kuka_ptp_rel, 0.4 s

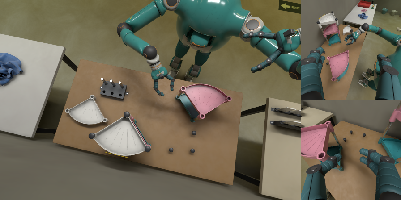R joints 70 55 -30 116 -109 64 -71, 543 -49 267, 48 65 -59, 77 -63 -8, 44, tips 0 -31 145, 12 29 146, -12 30 146. L joints 95 79 4 107 -58 99 -74, 347 206 578, 41 -70 -58, -86 -50 0, 126, tips 0 75 145, 12 -74 147, -12 -74 147. Torso joints 442. Base. Camera 817 -18 1208, -19 -10 -98, -41 91 -1

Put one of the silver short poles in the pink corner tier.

R: PTP_REL {A1 -13.68, A2 10.41, A3 6.88, A4 3.98, A5 -0.15, A6 -6.66, A7 -1.57}
R: GRIP(43.7)
